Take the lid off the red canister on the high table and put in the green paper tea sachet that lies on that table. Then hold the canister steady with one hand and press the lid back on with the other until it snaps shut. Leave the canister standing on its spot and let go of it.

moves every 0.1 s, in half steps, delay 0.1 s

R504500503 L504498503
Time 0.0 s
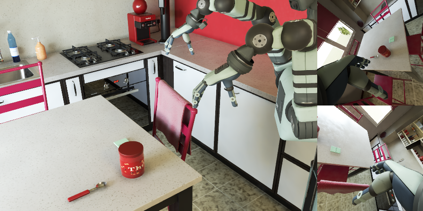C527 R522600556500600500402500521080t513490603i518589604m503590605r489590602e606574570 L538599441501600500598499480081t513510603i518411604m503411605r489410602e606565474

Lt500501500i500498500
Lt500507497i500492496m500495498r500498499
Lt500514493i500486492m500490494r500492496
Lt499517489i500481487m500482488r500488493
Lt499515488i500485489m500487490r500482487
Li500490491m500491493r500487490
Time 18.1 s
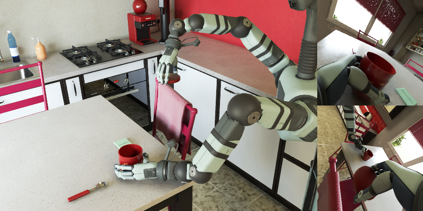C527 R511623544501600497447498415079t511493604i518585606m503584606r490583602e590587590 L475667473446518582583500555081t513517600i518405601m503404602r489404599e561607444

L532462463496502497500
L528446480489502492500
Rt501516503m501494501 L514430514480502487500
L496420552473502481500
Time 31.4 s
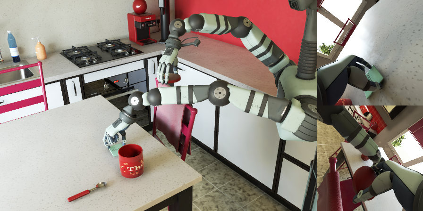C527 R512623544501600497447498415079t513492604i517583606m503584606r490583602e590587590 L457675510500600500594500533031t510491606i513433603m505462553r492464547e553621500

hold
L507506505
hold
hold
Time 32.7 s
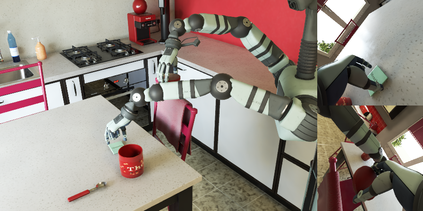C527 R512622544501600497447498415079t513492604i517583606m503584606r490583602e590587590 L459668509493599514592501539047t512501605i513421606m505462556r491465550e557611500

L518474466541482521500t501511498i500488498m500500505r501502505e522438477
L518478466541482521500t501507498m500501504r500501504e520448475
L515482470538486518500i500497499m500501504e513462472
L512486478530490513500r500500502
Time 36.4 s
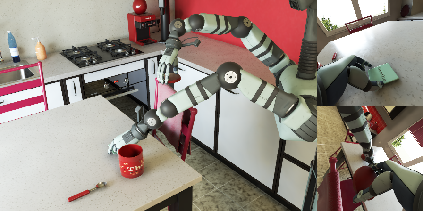C527 R512623544501600497447498415078t513492604i518584606m503584606r490583602e590587590 L461676503471584545583499556048t515501605i513417605m505464560r491466553e559602493

L504494503t495513497i500498500m500499502r500500502
L504488501t498503499m500499501
L504488499t501487504i500507502
L504490499t502471505i500520503m500500498r500500498
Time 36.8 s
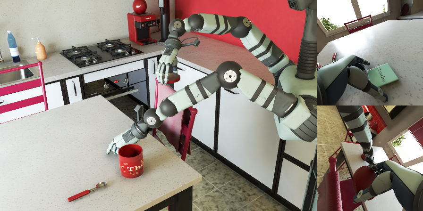C527 R511623544501600497447498415078t513492604i518584606m503584606r490583602e590587590 L461675503471585544583499556059t511511603i513416605m505463562r491466555e560601493

Lt502497501i500500499m500500501r500501500
Lt501500500i500498499m500500501
Lt500511498i500489498r500500501
Lt500505499
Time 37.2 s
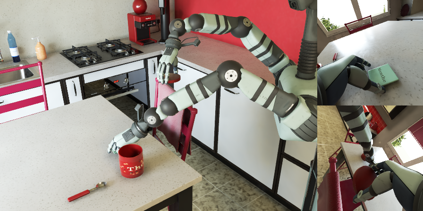C527 R511623544501600497447498415078t513492604i518584606m503584606r490583602e590587590 L461674503471585544583500556050t512503605i512419606m505463563r491467555e560601493

Lt500506499i500494499
Lt500506498i500495498
hold
hold
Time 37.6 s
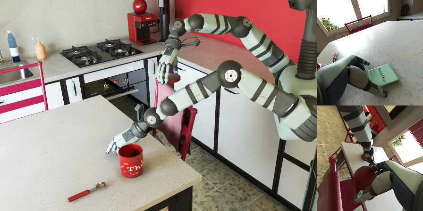C527 R511623544501600497447498415078t513492604i518584606m503584606r490583602e590587590 L461674503471585544583500556058t512510603i512414605m505463563r491466555e560601493

hold
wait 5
Lt500494501i500501500
Lt500492501i500504500
Lt500488503i500506502m500500499
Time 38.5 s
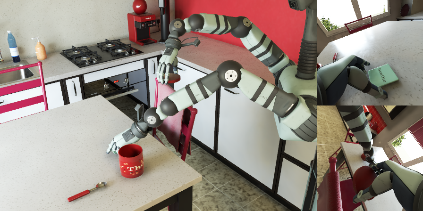C527 R511623544501600497447498415078t513492604i518584606m503584606r490583602e590587590 L461674503471585544583500556053t512506604i512418606m505463563r491466555e560601493

Lt500497501i500497499m500500499
Lt500499500i500498499m500501500
Lt500491501i500504501m500500499
Lt501479500i501518502m500500497r500500498
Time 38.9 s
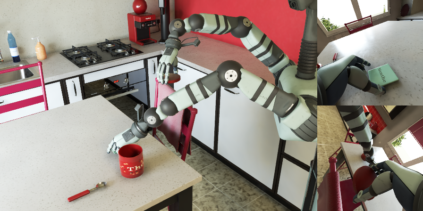C527 R511623544501600497447498415078t513492604i518584606m503584606r490583602e590587590 L461674503471585544583500556047t512501605i512419606m505464562r491466555e560601493

Lt500502499i500499499m500500501r500500501
L504500501t500499500i500502500m500500501r500500499
Lt500498500i500502500m500500498r500500498
Lt500508499i500494498m500500501r500500501
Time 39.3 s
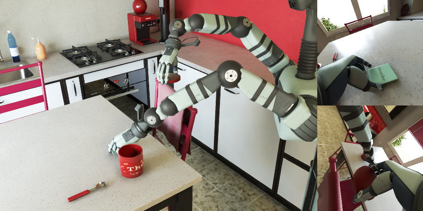C527 R511623544501600497447498415078t513492604i518584606m503584606r490583602e590587590 L461674503471585544583500556034t513492606i513428607m505463560r491466553e560601493

L502502500t500509499i500493498m500500501
Lr500500502
L502502500
L504502499
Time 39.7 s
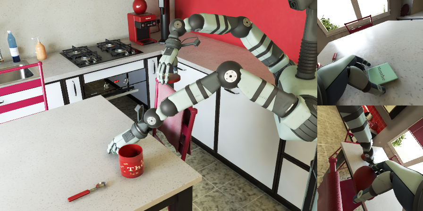C527 R511623544501600497447498415078t513492604i518584606m503584606r490583602e590587590 L461675503471585544583500556049t513503605i513419605m505464562r491466556e559601493

L504502499
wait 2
L502500502
L499500504
L499502504
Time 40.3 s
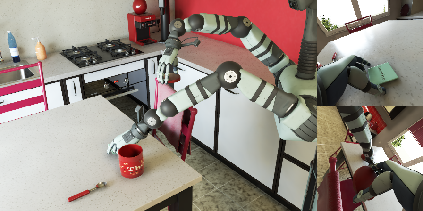C527 R511623544501600497447498415078t513492604i518584606m503584606r490583602e590587590 L461675503471585544583500556049t513503604i513419605m505464562r491466556e559602493

L500504502t500499500
L502506502
hold
Lt499498500
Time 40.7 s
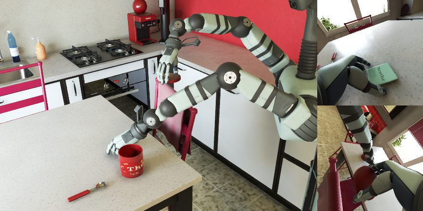C527 R512622544501600497447498415078t513492604i518584606m503584606r490583602e590587590 L460676503471585545583499556050t513504604i513419605m505464562r491466556e559602493

L502504502t499498500
Lt499497499i500502498
L501510504t500494495i500505494
L499516506t500490490i500509490
L499518506t499488488i500510488
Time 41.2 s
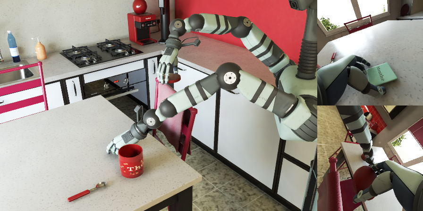C527 R512622544501600497447498415078t513492604i518584606m503584606r490583602e590587590 L460676504471585545583499556043t515500600i513424600m505464562r491466556e558603493

L499516506t498487491i500510492
L501510504t498488495i500510496
Lt498498502i500502502
L504500501t498498502i500504502m500500498r500500498
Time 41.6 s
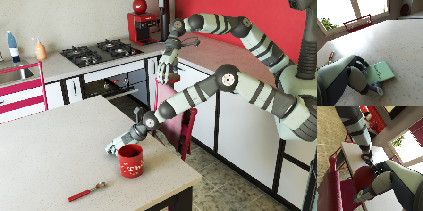C527 R512623544501600497447498415078t513492604i518584606m503584606r490583602e590587590 L459678505470585544583500556032t514491593i513429593m505464562r491466556e558604494

Rt499517503i499487502m501495501 L504496501
L504492501i500505499m500500497r500500497
L504486501500500500500i500504499
L504480501t499497499
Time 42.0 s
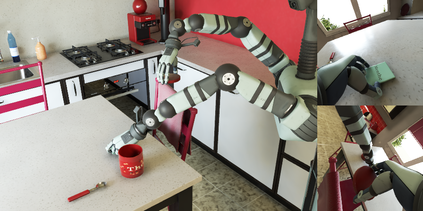C527 R511623544501600497447498415079t511492604i518583606m504584607r490583602e590587590 L459677505471585544583500556032t513492594i513431594m505463559r491466553e558603494

L504474501t500496499m500500499
L504468501t500495499i500504499m500500498r500499499
L504466501t501494499i501505499r500499498
Rt502517503 L502476500i501506499m500500498
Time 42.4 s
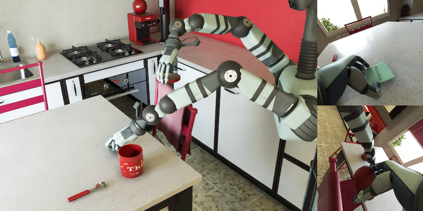C527 R512622544501600497447498415079t511492604i518583606m504584607r490583602e590587590 L459671505470585544583500556032t513491594i512431593m505463558r491465551e560600494

Lt500493499i501507499
L502498500t500492499r500500499
Lt500491499i501509498m500499499r500500499
L504496501498500500500t500490499m500499498
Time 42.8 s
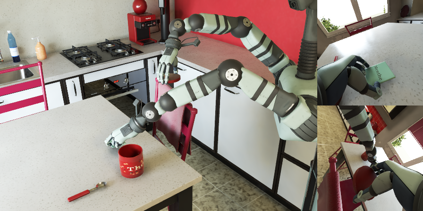C527 R511623544501600497447498415078t513492604i518583606m504584607r490583602e590587590 L459670505470585544583500556032t513491594i513431594m505463556r491465550e560600493

L505480497492502497500
L505460493483504493500t500489499i501511498r500499498
L508438487470506485500
L513424480461508481500t500487498i502513497m500500499
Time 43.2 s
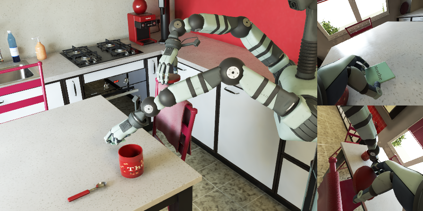C527 R511623544501600497447498415078t513492604i518583606m504584607r490583602e590587590 L460661502479593531585502553032t513491594i512431594m505462555r491464548e562598495

L517426470453512478500
L523440461449512475500
L524454451448512473500
L527464446448512473500
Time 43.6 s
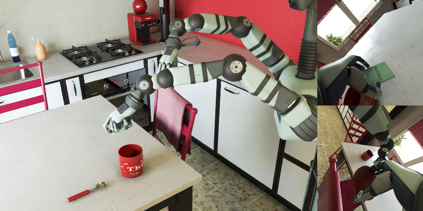C527 R512623544501600497447498415078t513492604i518583606m504584607r490583602e590587590 L464650493495600500589504545032t513491594i513431594m505462554r491464548e563598498

L527472444449512475500
L529472444447512475500
L529472448449512475500
L526476454455510478500
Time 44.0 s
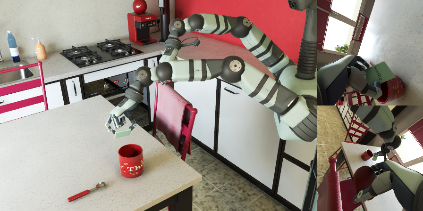C527 R511623544501600497447498415078t513492604i518583606m504584607r490583602e590587590 L471643479513591460594502535032t513491594i513431594m505462554r491464548e563601502

L520482463464508484500
L516490474476506488500
L510494486
L505496495496500497500
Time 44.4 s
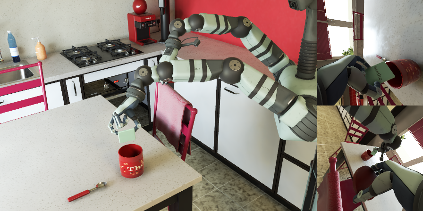C527 R511623544501600497447498415078t513492604i518583606m504584607r490583602e590587590 L473641474517583447595500531032t513491594i513431594m505462554r491464548e564602505

L504498499
hold
L504500499
L507508493502500502500
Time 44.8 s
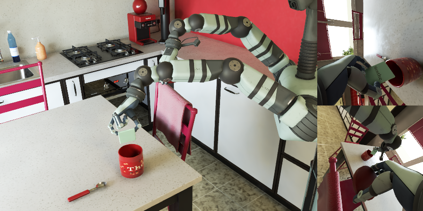C527 R511623544501600497447498415078t513492604i518583606m504584607r490583602e590587590 L473641474518583447595500531032t513491594i513431594m505462554r491464548e563603505

L510518486504500503500
L510530486
L508538489
L507544495502500500500
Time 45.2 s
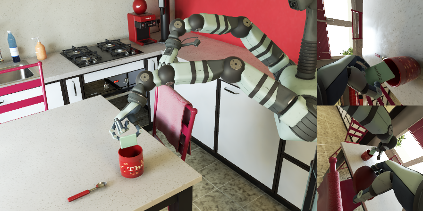C527 R512623544501600497447498415078t513492604i518583606m504584607r490583602e590587590 L474647471517584448595500531032t513491594i513431594m505462554r491464548e564603507

L504542499
Rt501517503m499495500 L504536499
L504524499
L504512499
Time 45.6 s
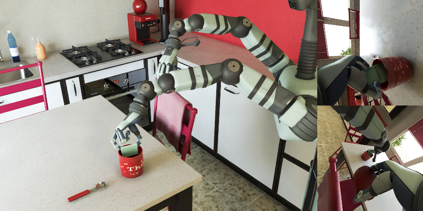C527 R511623544501600497447498415078t513492604i517583606m503584607r490583602e590587590 L474655471517584449595500531032t513491594i513431594m505462554r491464548e564605508

L504502501
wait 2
Lt501490499i501509498m500500499r500500499
Lt500497500i500503500
Lt500500501i500500501m500500501r500500501
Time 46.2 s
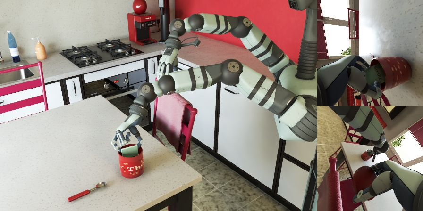C527 R511623544501600497447498415078t513492604i517583606m503584607r490583602e590587590 L474655471517584449595500531032t513491594i513431594m505462553r491464547e564605508

Lt500501501i500499501m500500501r500500501
Lt500502502i500499502
Lt500504503i500496504m500500502r500501501
Lt500506504i500494505m500501504r500501504
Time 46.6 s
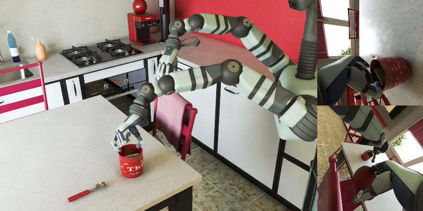C527 R511623544501600497447498415078t513492604i517583606m503584607r490583602e590587590 L474655471517584449595500531034t513492596i513430595m505462554r491464548e564605508

Lt500504502i500494504m500501506r500501505
Rt499517503m501495500 Lt500503502m500500505r500501505
Lm500500504r500501504
L504496499t500502501
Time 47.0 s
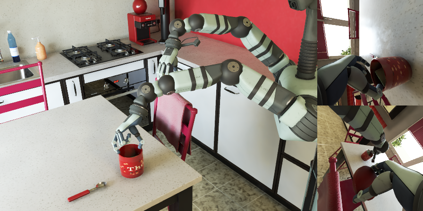C527 R511623544501600497447498415078t512492604i517583606m503584606r490583602e590587590 L474655471517584449595500531041t513497599i513423600m505463560r491466553e564605508

L504488499504500503500
L505478497509500506500m500500501
L507474493519498509500t499500500
L510478487530496515500
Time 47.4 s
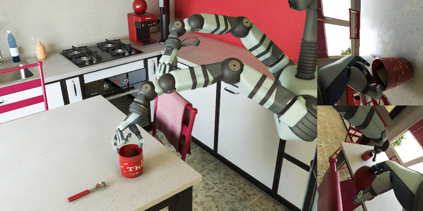C527 R511623544501600497447498415079t512492604i517583606m503584606r490583602e590587590 L474652471515587453595501532043t513499600i513423600m505463562r491466555e565601506

L513488482543496521500
L516500478551496525500
L516506478553494525500
L515508480553494525500
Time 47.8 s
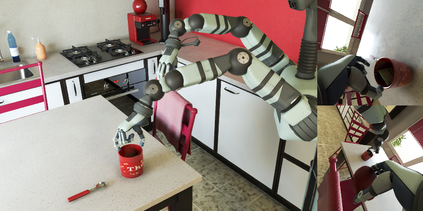C527 R512623544501600497447498415079t512492604i517583606m503584606r490583602e590587590 L476651468502598482593505536042t512498600i513423600m505463562r491466555e570589496

L515510480554496527500
L516510478554496527500
L516510478553494525500
L516512478553494525500
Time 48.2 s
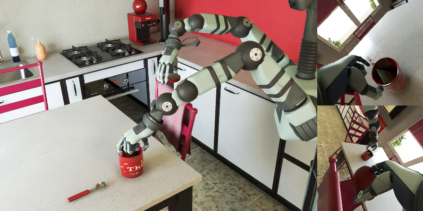C527 R511623544501600497447498415079t512492604i517583606m503584606r490583602e590587590 L478654465481595526590507542042t512498600i513423600m505463562r491466555e573582480

L515514480552494527500
Rt502517503 L515514480554494527500
L515514482555496525500
L515516482553496525500
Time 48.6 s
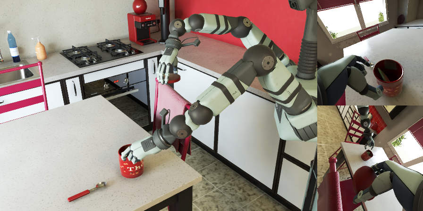C527 R511623544501600497447498415078t512492604i517583606m503584606r490583602e590587590 L480656462465576554587506548042t512498600i513423600m505463562r491466555e574583460

L515516482552494527500
L515518482552494527500
L515516484551496525500
L514514488545496522500
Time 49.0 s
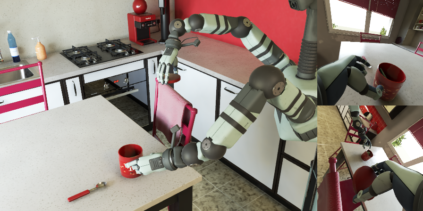C527 R511623544501600497447498415078t513492604i517583606m503584606r490583602e590587590 L482659459451542576585503553042t512498600i513423600m505463562r491466555e573594439

L512510490536496518500
L509506495524498512500
L506502499513500508500
L504498503504500503500
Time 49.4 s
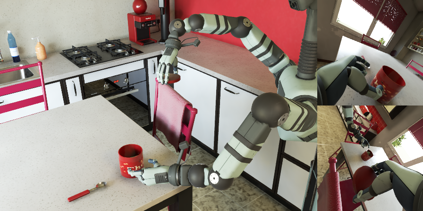C527 R511623544501600497447498415078t513492604i517583606m503584606r490583602e590587591 L483660457446517582583500555042t512498600i513423600m505463562r491466555e572603431

hold
Rt499517503
hold
hold
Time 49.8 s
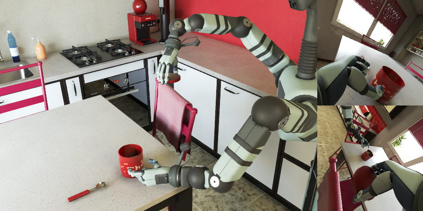C527 R511623544501600497447498415078t513492604i517583606m503584606r490583602e590587590 L483660457446517582583500555042t512498600i513423600m505463562r491466555e572603431

hold
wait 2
Lt500501500i500498500m500500501
Lt501509501i501489499m499497509r500500505
Lt501521498i502478495m498477529r499492525
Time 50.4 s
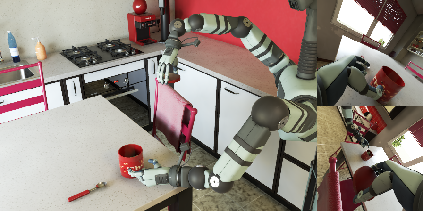C527 R511623544501600497447498415078t512492604i517583606m503584606r490583602e590587590 L483660457446517582583500555046t512500600i513420600m505463564r491466556e572603431

Lt501527493i504472491m498445532r498460541
Lt500524489i504477491m499432519r498436532
Li503487493m500449502r499435511
hold
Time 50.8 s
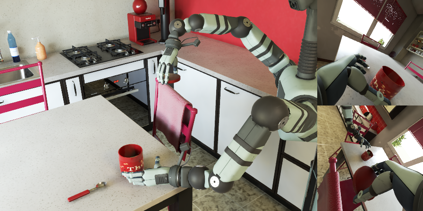C527 R511623544501600497447498415078t512492604i517583606m503584606r490583602e590587590 L483660457446517582583500555081t513529592i517391591m503400596r489411597e572603431

Lt500502497m500489495
Lr500490494
R503500492 L498502510t500497503i500503503m500501503r500501503
R500502478 L490508525t500493506i500507506m500508507r500503503
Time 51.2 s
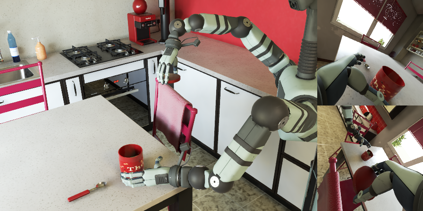C527 R511623543501600497447498415078t512492604i517583606m503584606r490583602e590587590 L483660458446517582583500555081t513530590i517391590m503390592r489392590e571604431

R494506452 L479516541t499490508i500510508m500511508r500504504
R488510427t501517503i500488502m500495500 L469524554t500493506i500505504m500506504r500505503
R483518408 L466524557500500502500t500500501i500506504m500504503r500504503
R482526402 L472520550
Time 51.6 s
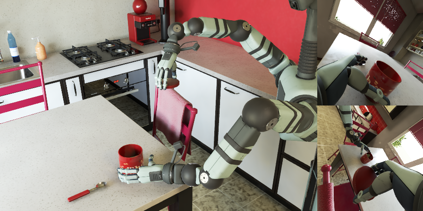C527 R508626526501600497447498415078t512492604i518583606m503584606r490583602e586590579 L476666469446517582584500555081t513523597i517400597m503400599r489399596e565608436

R487536409e471550416 L479512539t500500499
R490546423 L487504528t500497501m500501500e481508527
R495548444 L495500517t500498501i500501501m500501500
R498544465 Lt500494503i500504502m500503501
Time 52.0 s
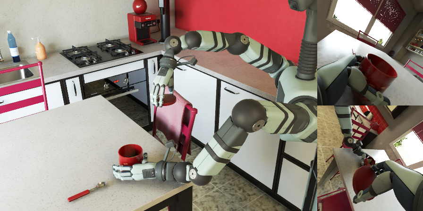C527 R505635511501600497447498415078t512492604i518583606m503584606r490583602e581599565 L473668474446517582584500555081t513521597i517402599m503401600r489400596e561609441

R501530484 L503498505t500498500i500501500m500501500r500502501
Lt500499501i500499499m500499500r500501500
hold
R506498503 Lt499501500r500499500
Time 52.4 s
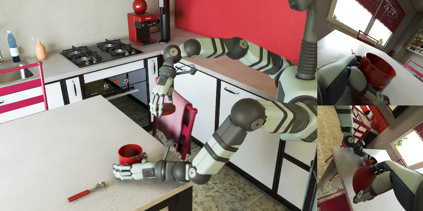C527 R504638509501600497447498415078t512492604i518583606m503584606r490583602e580601564 L473667474446517582584500555081t512520598i517402599m503401600r490401597e561609441

Lt502500500
Lt501500500
hold
R507498505 Lt499500500
Rt502517503i499488502
hold
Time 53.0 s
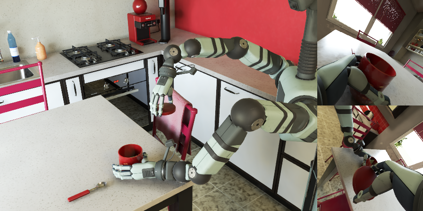C527 R504638510501600497447498415078t512492604i518583606m503584606r490583602e580601564 L473668474446517582584500555081t513520598i517402599m503401600r490400597e561609441

hold
hold
Lt500497502i500502502m500504503r500505503
Lt500493504i500505504m500508504r500508505
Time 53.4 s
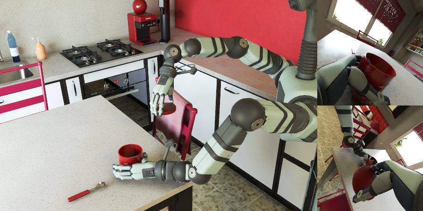C527 R504638510501600497447498415078t513492604i518583606m503584606r490583602e580601564 L473668474446517582584500555081t512519599i517402599m503402602r490402598e561609441

Lt500495503i500509505m500511504r500511505
Lt500502499i500511505m500512503r500512503
Li500512503m500512501r500512501
Li500511502m500507501r500507500
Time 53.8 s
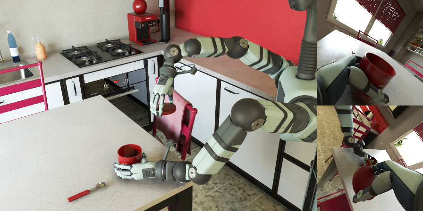C527 R504638510501600497447498415078t513492604i518583606m503584606r490583602e580601564 L473667474446517582583500555081t512518600i517413605m504415605r490415602e561609441

Rt499517503i499487502 Li500496499m500505500r500505500
Lt500492503i500504501r500505500
Lt501476506i500514502m500507500r500503500
Lt501461506i500526502m500511500r500506501
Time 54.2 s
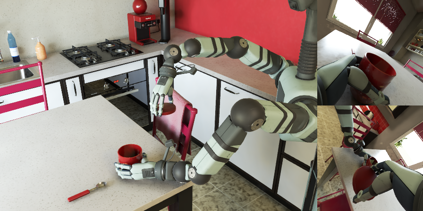C527 R504638510501600497447498415079t512492604i517583606m503584606r490583602e580601564 L473668474446517582584500555081t512513601i517419606m504421605r490420602e561609441

Lt501461502i500524500m500511499r500508501
Lt501463501i500525499m500513499r500510500
L504494503r500509500
L504488503m500513499
L507480505500502500500t501463500r500509500
